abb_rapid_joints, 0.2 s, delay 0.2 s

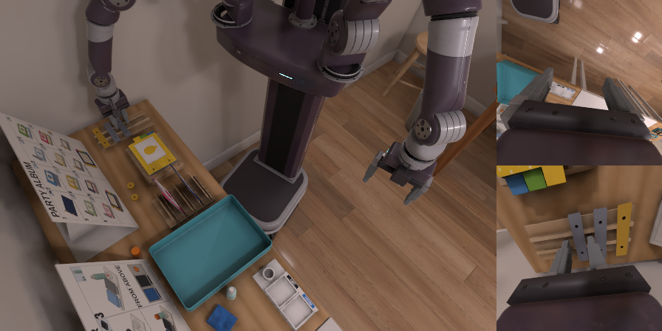R joints 33 72 13 77 1 19 73, 421 -421 845, -1 1 -100, 96 -28 -1, 32. L joints 48 12 31 100 0 36 -48, 302 452 1110, 0 0 -100, 0 100 0, 94. Torso joints 861. Base. Camera 828 361 1765, -48 -27 -83, -56 82 6
T_ROB_R: MoveAbsJ [33.0,71.8,12.7,76.9,0.7,19.3,72.9], vmax, fine, tool0;
T_ROB_R: g_MoveTo 31.9;
T_ROB_L: MoveAbsJ [47.7,12.5,30.9,100.2,0.0,36.5,-47.7], vmax, fine, tool0;
T_ROB_L: g_MoveTo 94.0;
Set_torso [861.3];
Set_base [0.0,0.0,0.0];

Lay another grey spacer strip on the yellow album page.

T_ROB_R: MoveAbsJ [32.8,73.0,12.9,75.9,-0.2,18.5,73.9], vmax, fine, tool0;
